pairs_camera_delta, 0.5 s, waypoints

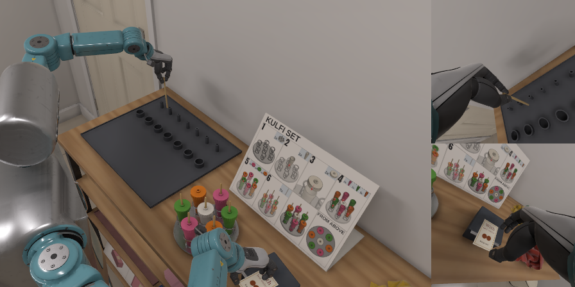R 86 330 1029, -1 74 67, 95 -21 24, 55, tips 15 12 124, 21 82 125, 4 82 126. L -192 -240 1541, 0 74 68, -67 50 -55, 0, tips 15 -38 125, 16 -56 125, 6 -44 71. Base. Camera 1083, 1 -74 -67

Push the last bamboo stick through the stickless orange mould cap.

R: position x=+0 y=+0 z=+0 grip=+1 thumb thumb_x=+0 thumb_y=+0 thumb_z=+0 index index_x=+0 index_y=+0 index_z=+0 middle middle_x=+0 middle_y=+0 middle_z=+0 | L: position x=+57 y=+113 z=-145 rotation rx=-0.7 ry=+3.9 rz=+3.9 thumb thumb_x=+0 thumb_y=-3 thumb_z=-1 index index_x=+0 index_y=+3 index_z=-1 middle middle_x=+0 middle_y=+0 middle_z=+0 | base forward=+0 left=+0 turn_left=+0.0
